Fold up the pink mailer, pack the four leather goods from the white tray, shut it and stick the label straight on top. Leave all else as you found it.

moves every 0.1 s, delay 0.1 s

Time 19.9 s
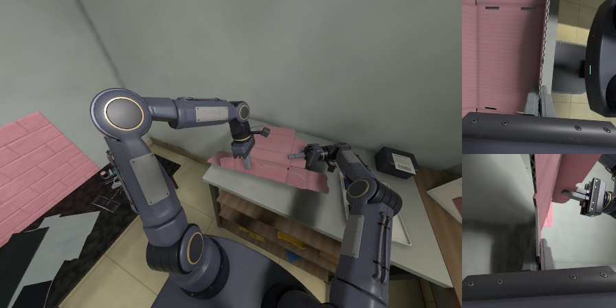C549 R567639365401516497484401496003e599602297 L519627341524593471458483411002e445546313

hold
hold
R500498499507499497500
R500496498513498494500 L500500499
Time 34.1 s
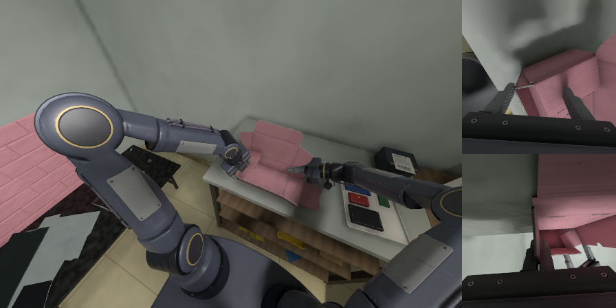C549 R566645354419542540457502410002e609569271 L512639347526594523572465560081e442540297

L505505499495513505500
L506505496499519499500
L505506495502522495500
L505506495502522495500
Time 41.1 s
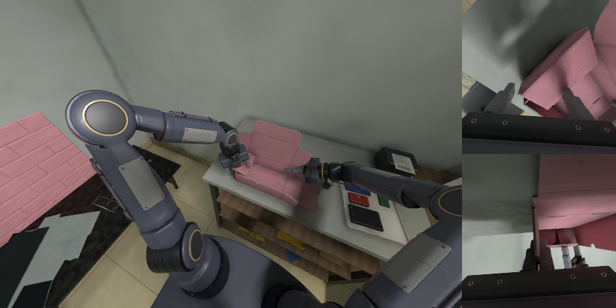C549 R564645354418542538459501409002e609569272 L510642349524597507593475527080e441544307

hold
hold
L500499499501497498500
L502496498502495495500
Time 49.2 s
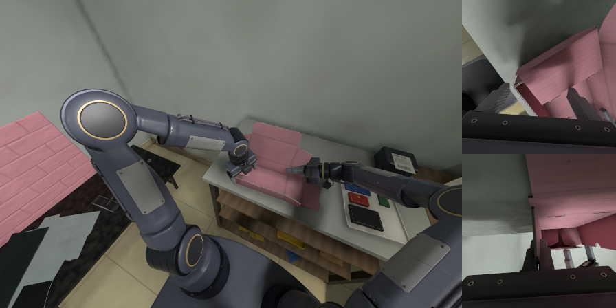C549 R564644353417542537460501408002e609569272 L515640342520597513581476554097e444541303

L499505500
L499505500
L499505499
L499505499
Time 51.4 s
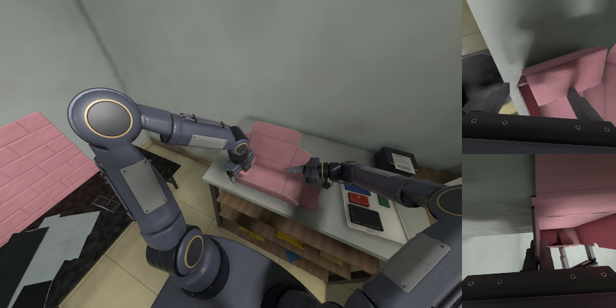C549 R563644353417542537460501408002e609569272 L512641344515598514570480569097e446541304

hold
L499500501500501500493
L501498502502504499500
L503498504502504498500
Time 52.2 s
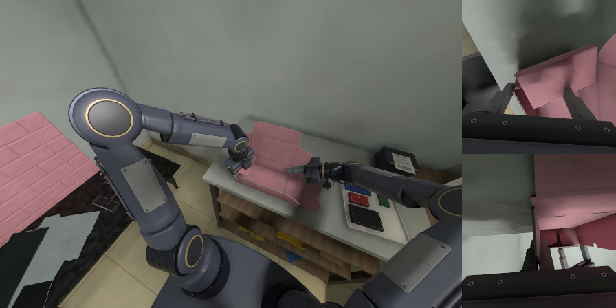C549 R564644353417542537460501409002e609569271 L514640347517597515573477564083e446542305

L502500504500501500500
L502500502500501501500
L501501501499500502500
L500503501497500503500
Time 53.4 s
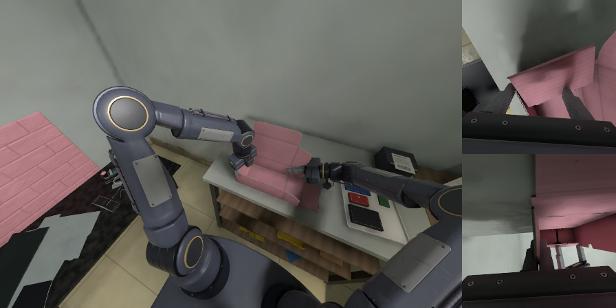C549 R564645353417542537459501409002e609569272 L514641349510599509576487563080e449544311

L492504495499503500500
L490503496498507501500
L491503499498512502500
L492503503499515501500
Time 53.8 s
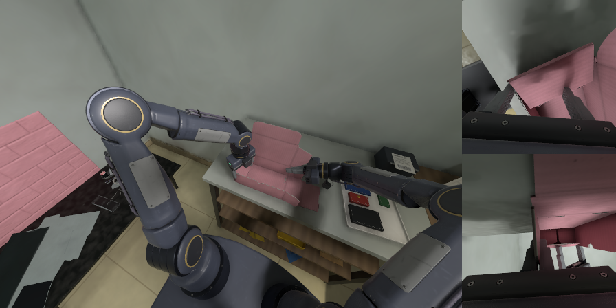C549 R564644353417542537460501408002e609569272 L513641348512599509579485559086e447544309

L494502505499516501500
L494502506499517501500
L494502506499518502500
L494502506500518501500
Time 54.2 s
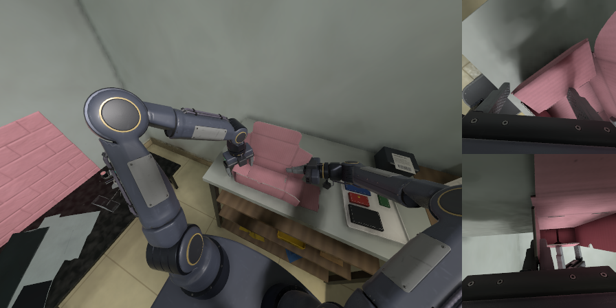C549 R564644353417542537460501408002e609569272 L511641350513599505591486539097e445545310

L495502505500515501500e495507510
L496502503500509501500e497506509
Le500503505
hold
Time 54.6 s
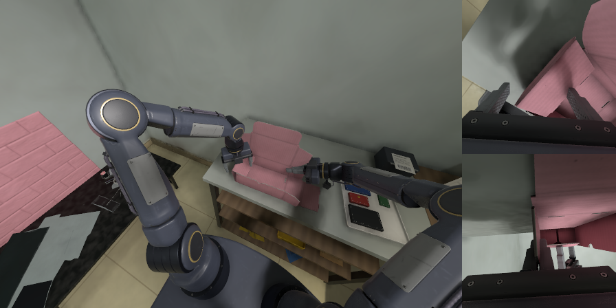C549 R564645353417542537460501408002e609569271 L509642353514599503597485519097e443547313

hold
L497502502499505501493
L497502504499511501500
L498502506500515500500
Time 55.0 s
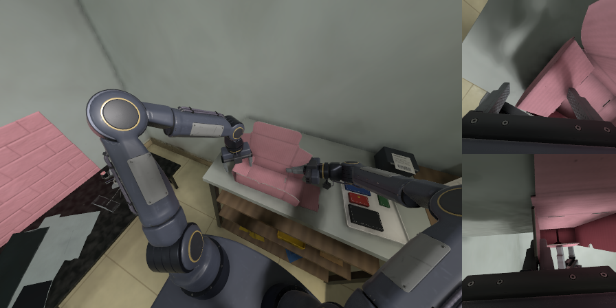C549 R564645353417542537460501408002e609569272 L509642353515599502598485515097e443547313

L498503506500516500493
L500502506500516500500
L499502505500516501493
L501502504500515501500
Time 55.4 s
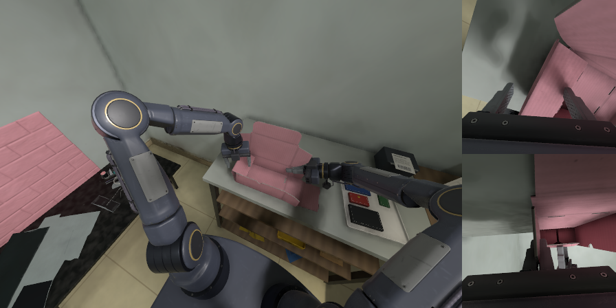C549 R564645353417542537460501408002e609569272 L509642356517599498598483492084e442550316

L500502504500514501493
L501502503500513501500
L500502502500510501493
L501501500500507501500
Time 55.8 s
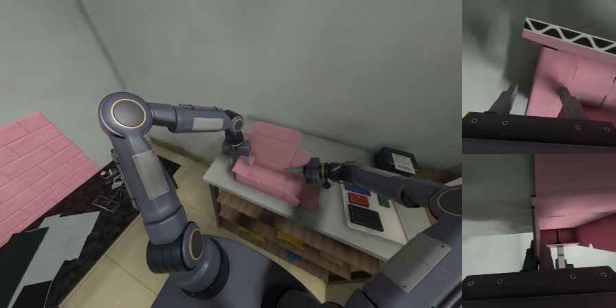C549 R564645353417542537460501408002e609569272 L511641358517598494594482472071e442552320

L500501499500503502493
L502501498
L501501498500500501493
L502500497
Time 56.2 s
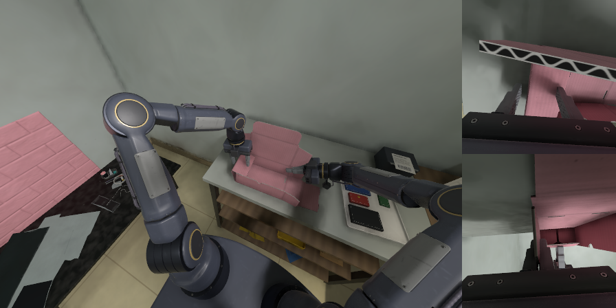C549 R564645353417542537460501408002e609569272 L512641358516598493592483466058e442553321

L501500498500500501497
L503499497
L504500497
L504501496501500502500
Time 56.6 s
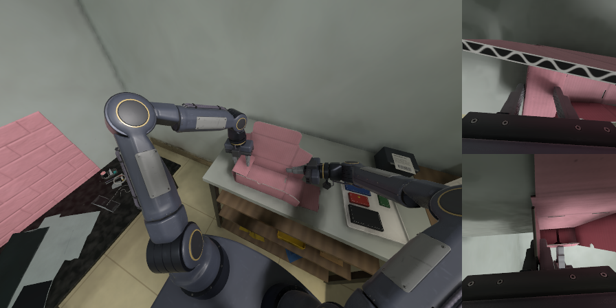C549 R564645353417542537460501408002e609569271 L513641357516598493592483466049e443553321

L504502497
L504503496501500502500
L504503497501500502500
L503502498
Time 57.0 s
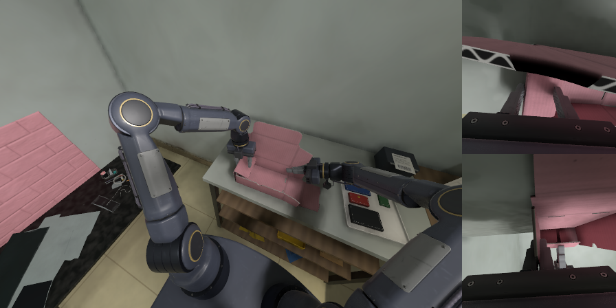C549 R564645353417542537460501408002e609569271 L515641356514599494593485466049e445553322

L501501499
hold
hold
L499502499501500502493
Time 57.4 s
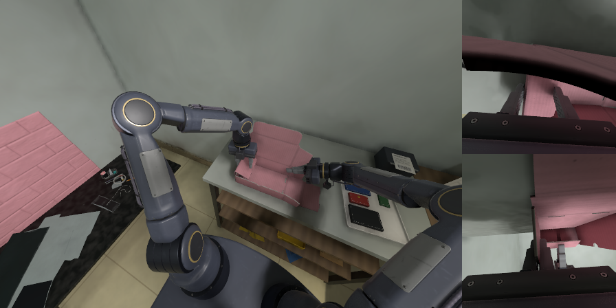C549 R564644353417542537460501408002e609569271 L516642356513599494593486466049e446553322

L498505499501499503500
L496507499502499505500
L495509500502500506500
L493510500502500507493
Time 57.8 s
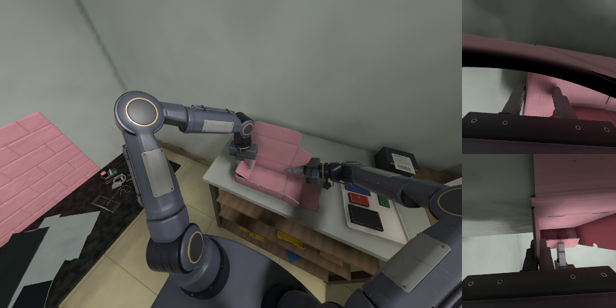C549 R564645353417542537460501408002e609569271 L515643356509600497594491466043e447553323

L493510499502500507494
L496509498502500506500e506505506
L498509497501500504500e505505507
L499509498
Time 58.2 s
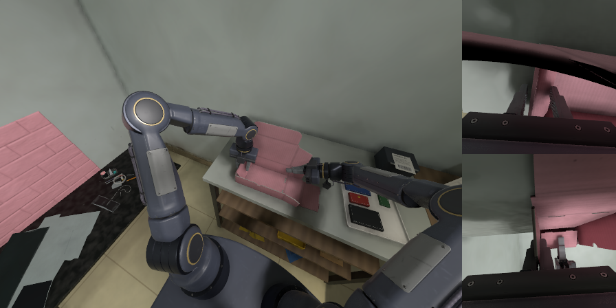C549 R564644353417542537460501408002e609569271 L514647356500600499594499466036e450554324

L500508498
L500509498
L500508498
hold
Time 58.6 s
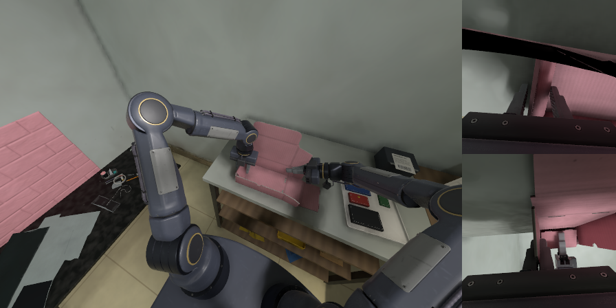C549 R564645353417542537460501408002e609569271 L514651355500600499594500466037e451555326

hold
hold
hold
L501500502506501498500
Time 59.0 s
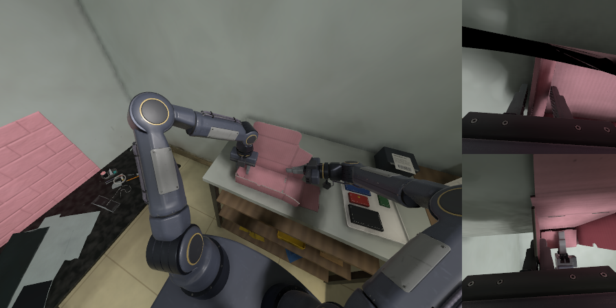C549 R564645353417542537460501408002e609569271 L514652355500600499594500466037e452555327

L503500505511502496500
L503500507515504495500
L503500509517505494500
R499500499 L503499509517504493500
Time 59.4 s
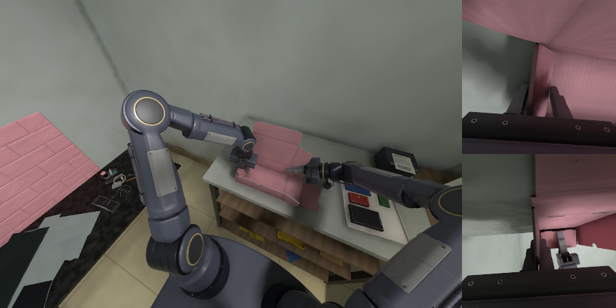C549 R564644353417542537459501409002e609569271 L515652357506599515592500462037e451553323

L504498509517502493500
L503497509517500493500
L503497509517500493500
L502497508516500493500e503495493
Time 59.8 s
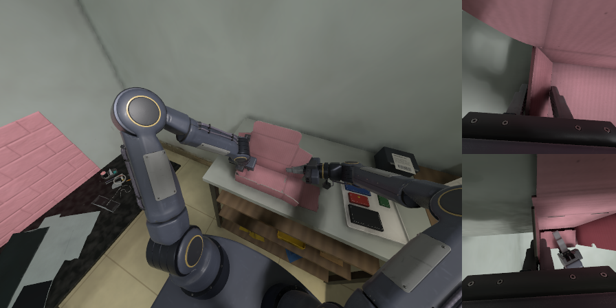C549 R564645353417542537459501409002e609569271 L517652361515592536591501459037e451548318

L501497507515500493500e502498498
L500497505510500495500e501500500
hold
hold
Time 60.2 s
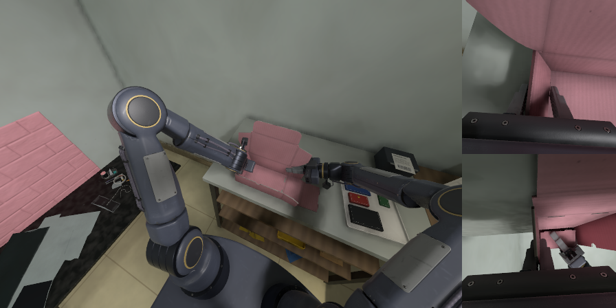C549 R564645353417542537459501409002e609569271 L518651363524582553591500459037e452546316

hold
L494500502501501500472
L490500503501502500500
L489501503
hold
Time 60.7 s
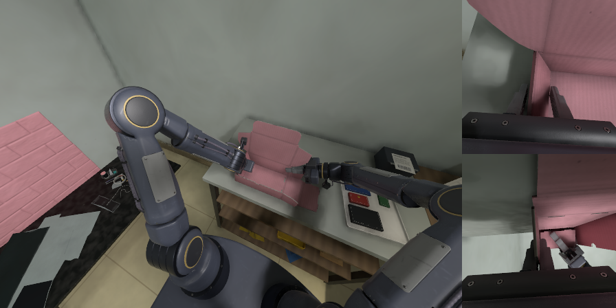C549 R563644353417542537459501409002e609569272 L516651364525582552590500457037e451546315

hold
L496501502
L498502501
L498503501
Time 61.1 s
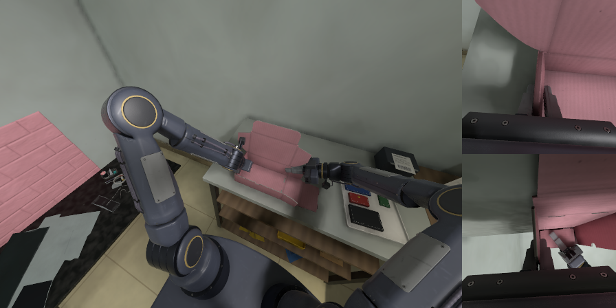C549 R563645353417542537459500409002e609569272 L515651364525582552590499457014e450546314

L498504501
L498505501501500501495
L499507501
L499510501
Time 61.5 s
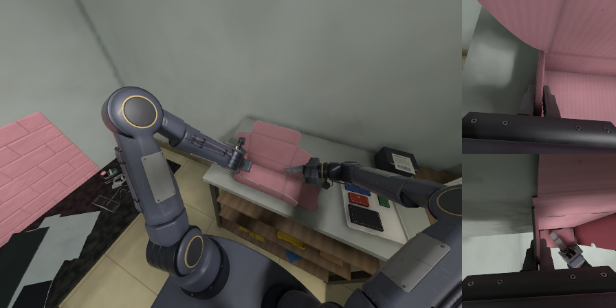C549 R563645353417542537459500409002e609569272 L515651364525581552590500457012e451546315

L499512501
L499514500
L499515500
hold
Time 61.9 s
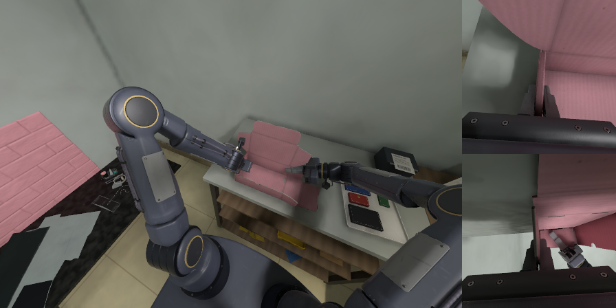C549 R564645354417542537459500409002e609570273 L515652365525581553590500457010e451547316

L500514500
hold
L500511500500500500500
L500509501499500501500
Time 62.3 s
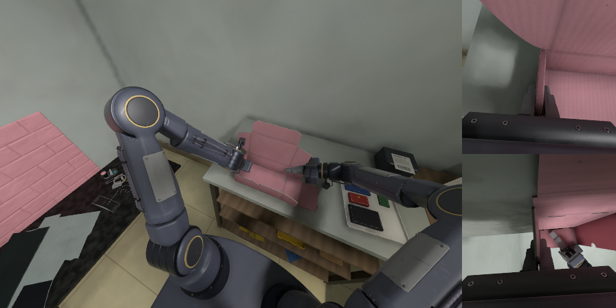C549 R564645354417542537459501409002e609570273 L515652365524582552590500457010e451547316

L500506501
L501503501
L501502501
hold
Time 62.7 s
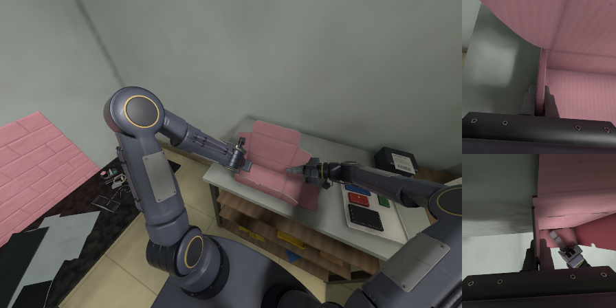C549 R563644354417542537459500409002e609569272 L515652364523583551591500458009e451546315

hold
L500502501502500499496
L500502501502500499509
hold
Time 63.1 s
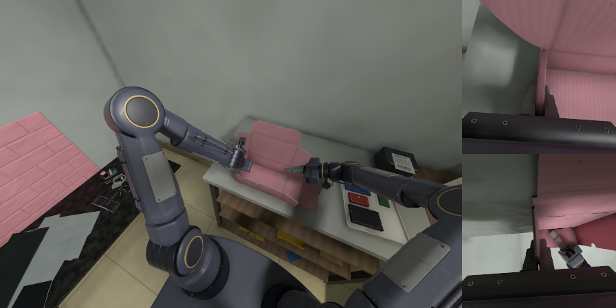C549 R564645353417542537459500409002e609569272 L515652364523583550590500457009e451546315

hold
L499502501502500500500
hold
L499504501
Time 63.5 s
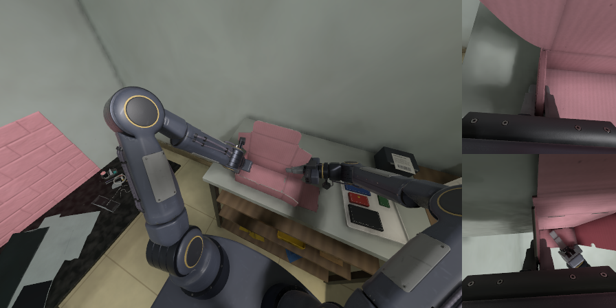C549 R564645353417542537459500409002e609569272 L515652364524583550590500457009e451546315

L499505501
L499507501
L499509501
L499510501
